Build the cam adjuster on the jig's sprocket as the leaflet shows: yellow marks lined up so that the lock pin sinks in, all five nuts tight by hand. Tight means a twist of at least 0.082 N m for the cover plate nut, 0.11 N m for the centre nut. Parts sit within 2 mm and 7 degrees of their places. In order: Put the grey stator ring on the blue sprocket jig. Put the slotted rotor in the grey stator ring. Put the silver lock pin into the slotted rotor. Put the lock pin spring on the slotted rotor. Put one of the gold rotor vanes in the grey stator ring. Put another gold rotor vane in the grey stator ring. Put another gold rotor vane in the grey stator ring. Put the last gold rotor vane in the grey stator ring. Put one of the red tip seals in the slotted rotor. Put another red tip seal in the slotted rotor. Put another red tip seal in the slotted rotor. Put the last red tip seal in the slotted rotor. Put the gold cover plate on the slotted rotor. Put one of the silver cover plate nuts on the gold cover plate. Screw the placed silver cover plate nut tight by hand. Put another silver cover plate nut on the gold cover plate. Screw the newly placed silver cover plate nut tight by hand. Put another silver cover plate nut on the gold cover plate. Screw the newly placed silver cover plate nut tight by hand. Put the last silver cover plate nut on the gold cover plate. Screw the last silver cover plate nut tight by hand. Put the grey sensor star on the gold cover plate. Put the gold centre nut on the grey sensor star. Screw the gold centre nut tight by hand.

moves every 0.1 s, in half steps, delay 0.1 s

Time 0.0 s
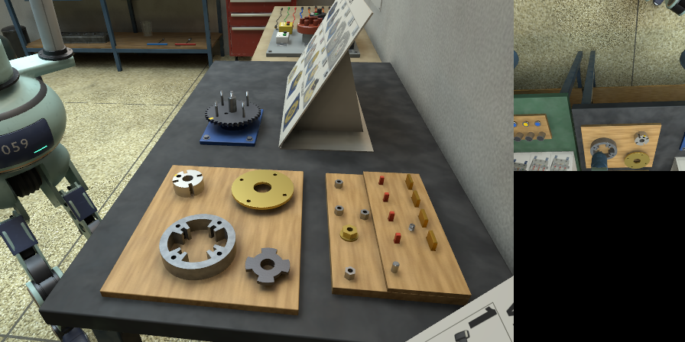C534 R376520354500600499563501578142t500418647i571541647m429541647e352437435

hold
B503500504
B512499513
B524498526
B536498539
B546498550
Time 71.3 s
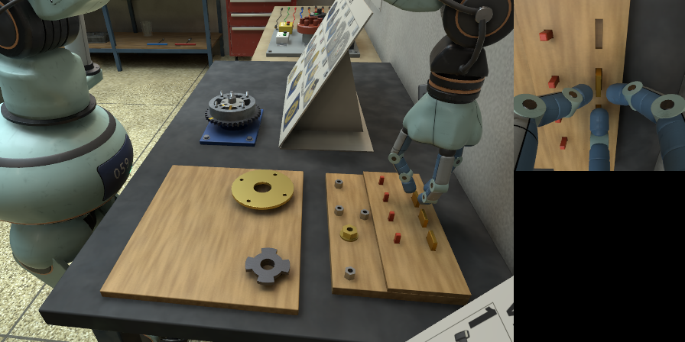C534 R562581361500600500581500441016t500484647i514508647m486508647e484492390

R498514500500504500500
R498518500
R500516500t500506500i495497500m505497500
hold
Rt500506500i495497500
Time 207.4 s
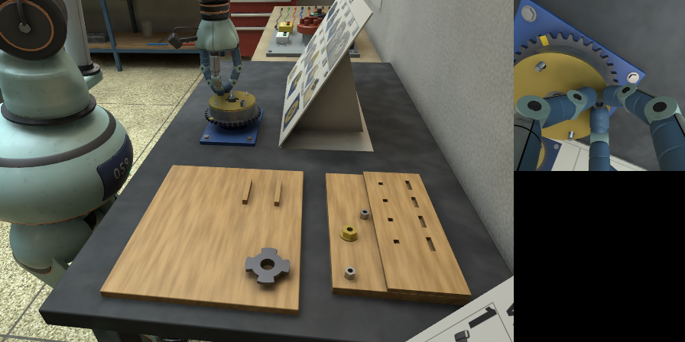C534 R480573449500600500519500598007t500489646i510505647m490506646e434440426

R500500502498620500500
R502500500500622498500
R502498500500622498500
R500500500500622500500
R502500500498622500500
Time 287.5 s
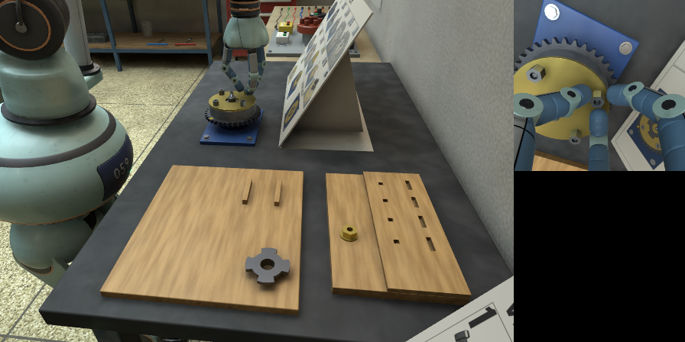C534 R495572448500600500600500490017t500484646i514508646m485508646e442444427

R500500500500382500500
R500500500500382500500
R500500500500384502500
R500500500500380502500
R500500500502380500500
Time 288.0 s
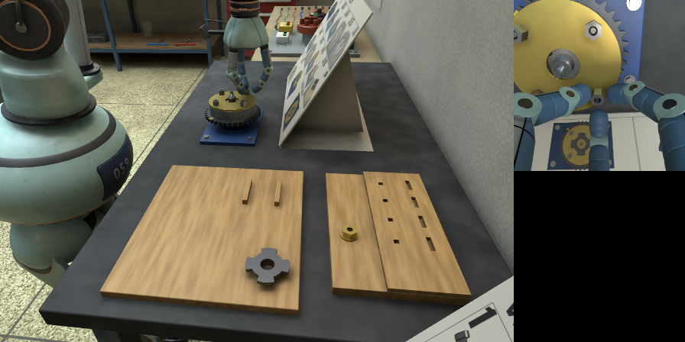C534 R495572448500600500554500584018t500483646i515508646m485508646e442444427

R500500500502382500500
R500500498500384500500
R500502500500384500500
R498502500500384500500
R498502499500380502500
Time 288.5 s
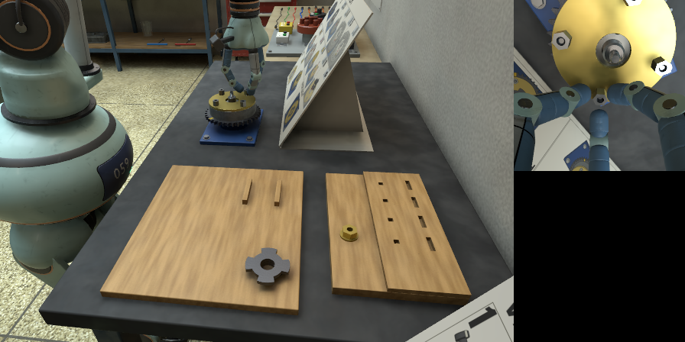C534 R495572448500600500450500587018t500483646i515508646m485508646e442444427

R498504499502386501500t500504500i497498500m504498500
R500504500502418500500
R500502500500450500500t500504500i497498500
R500500500500476500500t500504500i496498500m504498500
R500500500500492500500t500504500m504498500
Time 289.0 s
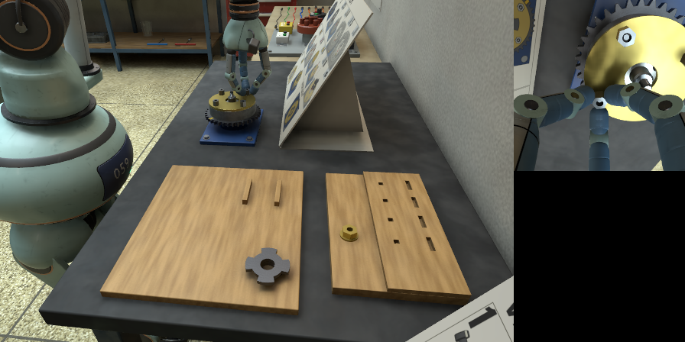C534 R494573447500600500404500527010t500487646i512507646m489506646e443444427

Rt500499500i500501500m504498500
R500500500t500503499i496498498m504498498
R500500500500508500500t500507496i491495494m508495494
R500500500500550500500t500508496i490494494m509495494
R500500500500596500500
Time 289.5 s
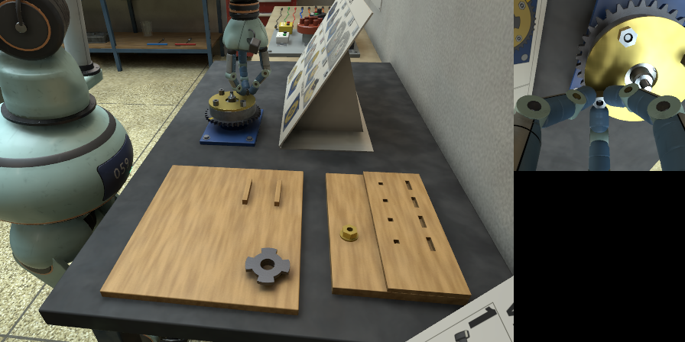C534 R494573447500600500406500533008t500488646i511506646m490506646e443444427

R500500500498616499500t500507496m509495495
R500500500498620499500t500508496i489494494m510494494
R500500500500620500500t500509495i488493493m512493493
R500498500500624500500t500510495i487493493
R500498500498620500500
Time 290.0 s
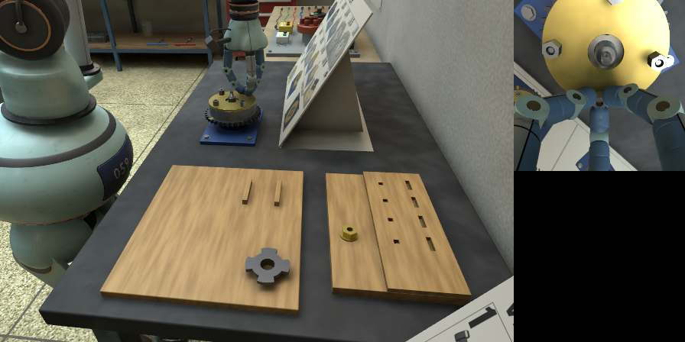C534 R494573447500600500484500599007t500488646i511506646m490505646e443444427

R500500500498622500500
R500500500500620500500
R500498500500620498500
R500498500498620500500
R500500502498620500500
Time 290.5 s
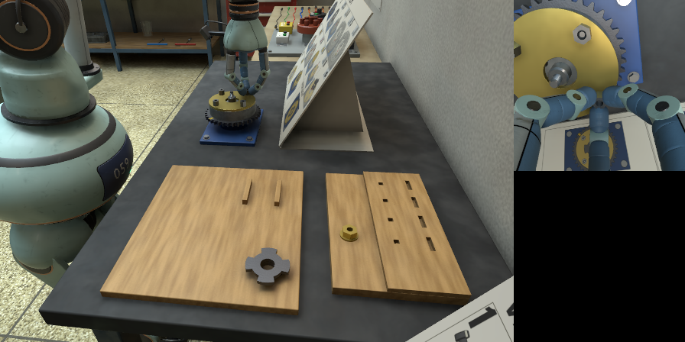C534 R494573447500600500588500547007t500488646i510506646m490505646e443444427

R500500502500620500500
R500498500500620498500
R500498500498622499500
R500500502498620500500
R500500500500622500500
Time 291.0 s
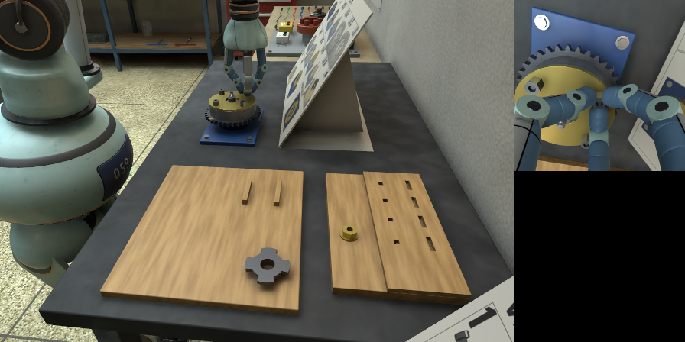C534 R494573447500600499587500451007t500488646i510506646m490505646e443444427

R500498500500620498500i489492493m513493492
R500498502500618498500
R500500502500620500500
R500498500498622500500
R502498500498622500500t500507496i491494495m510494494
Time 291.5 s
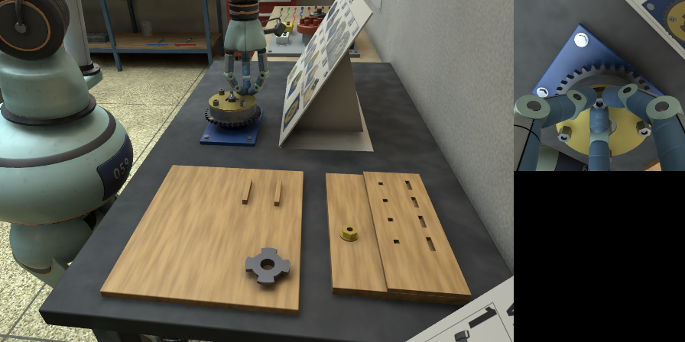C534 R494573447500600500493500400007t500489646i510506646m490506646e443444427

R502498501498620499500t500503499i497498499m503498499
R502496501500602498500t500499500i501501500m499501500
R502496501500524500500t500497500i503502500m497502500
R502496501500436500500t500496500i503502499m497501499
R500498502500392500500
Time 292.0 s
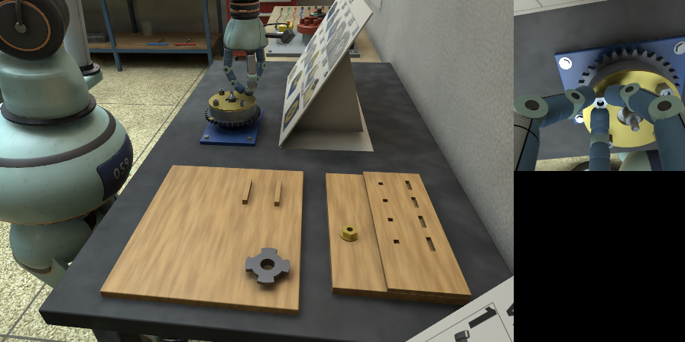C534 R495573448500600500444500417013t500486646i513507646m487508647e443444427

R498498500502384501500
R500500498502380501500
R501500498502380500500m499501500
R500500500500382500500t500499500
R498500500500382500500
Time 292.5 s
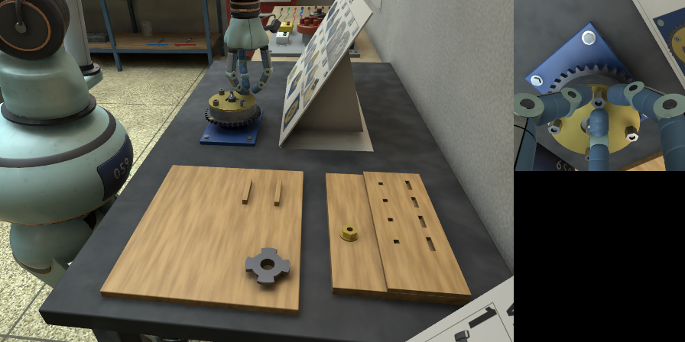C534 R495572447500600500548500412017t500484646i514508646m486508646e442444426

R500500500500382500500i501500501
R500500500502384501500
R500500500502382501500t500499500
R500500500500382500500
R500500500500382500500
